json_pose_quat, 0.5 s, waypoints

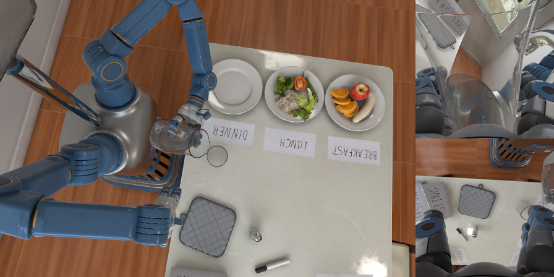R 342 -285 316, 0 0 -100, 0 100 0, 115, tips 0 -72 116, 15 70 117, -15 70 117. L 324 -22 159, -21 -97 -8, -59 6 81, 98, tips 0 55 116, 16 -64 117, -14 -68 117. Camera 443 -215 1100, -3 21 -98, 99 15 0
{"right": {"position": [0.342, -0.285, 0.316], "rotation": [0.001, 0.000, -1.000, 0.000], "gripper": 0.115, "thumb": [0.000, -0.072, 0.116], "index": [0.015, 0.070, 0.117], "middle": [-0.015, 0.070, 0.117]}, "left": {"position": [0.324, -0.022, 0.159], "rotation": [0.665, 0.669, -0.300, 0.140], "gripper": 0.098, "thumb": [0.000, 0.055, 0.116], "index": [0.016, -0.064, 0.117], "middle": [-0.014, -0.068, 0.117]}}

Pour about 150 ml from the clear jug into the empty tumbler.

{"right": {"position": [0.341, -0.285, 0.316], "rotation": [0.000, 0.000, -1.000, 0.000]}, "left": {"position": [0.330, -0.025, 0.155], "rotation": [0.673, 0.686, -0.261, 0.089], "gripper": 0.084, "thumb": [0.000, 0.028, 0.113], "index": [0.015, -0.039, 0.119], "middle": [-0.015, -0.043, 0.122]}}
